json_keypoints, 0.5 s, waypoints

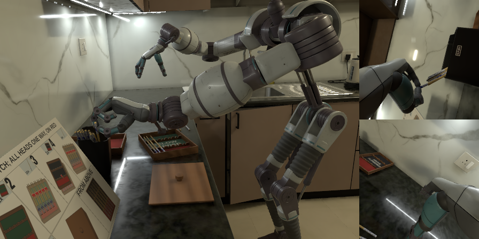R 677 -332 1067, 0 0 -100, 100 0 0, 119, tips 21 -14 152, 30 130 154, 6 130 154. L 923 453 1016, 83 41 -38, -56 52 -64, 0, tips 24 -48 133, 28 -68 136, 8 -55 81. Base. Camera 814 1361 1284, -16 -95 -28, -98 18 -4
{"right": {"points": [676.5, -331.6, 1186.8, 607.0, -331.8, 1066.7, 746.0, -331.7, 1066.8], "thumb": [21.3, -13.6, 151.9], "index": [29.9, 129.6, 153.6], "middle": [5.7, 130.3, 154.5]}, "left": {"points": [823.8, 403.6, 1061.3, 917.7, 458.0, 1009.1, 928.8, 447.5, 1022.0], "thumb": [24.3, -47.5, 133.0], "index": [27.8, -68.2, 135.6], "middle": [8.4, -54.9, 81.3]}, "base": [0.0, 0.0, 0.000]}

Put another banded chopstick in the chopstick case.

{"right": {"points": [676.4, -331.4, 1186.5, 606.8, -331.6, 1066.5, 745.8, -331.5, 1066.5], "index": [30.0, 129.5, 153.6], "middle": [5.7, 130.2, 154.5]}, "left": {"points": [823.3, 433.1, 1095.5, 913.4, 490.1, 1039.5, 925.6, 479.8, 1052.3], "thumb": [24.2, -50.2, 131.6], "index": [27.5, -65.0, 134.1], "middle": [8.4, -54.4, 81.6]}, "base": [-0.2, 0.1, 0.000]}
